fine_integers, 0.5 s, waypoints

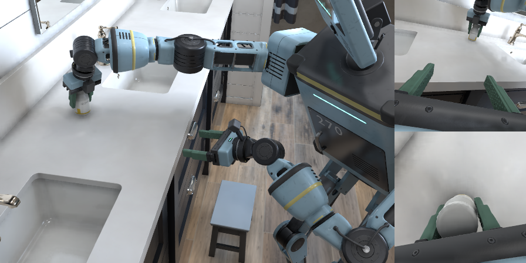R 640 -639 44, 7 -33 -94, -98 -19 -1, 50. L 480 -207 72, 48 -85 -19, -87 -49 0, 90. Camera 1014 542 748, -48 -67 -57, -82 57 2
64020,-63941,4430,22348,-18526,3931,4983,47953,-20651,7188,17537,-10255,14407,9005

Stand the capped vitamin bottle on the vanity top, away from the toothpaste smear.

64145,-63928,4251,22485,-18387,3929,7278,48034,-20584,7163,17553,-10228,14373,9005
